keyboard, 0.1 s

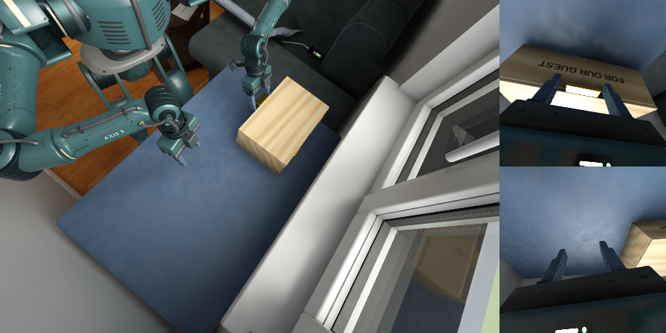R -70 640 257, 19 98 -10, 46 0 89, 61. L 162 726 524, 30 93 -22, 60 -1 80, 78. Base. Camera 1576, 16 93 33, 99 -17 0

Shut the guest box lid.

L> a3 r6 w2 i1 j1 z4
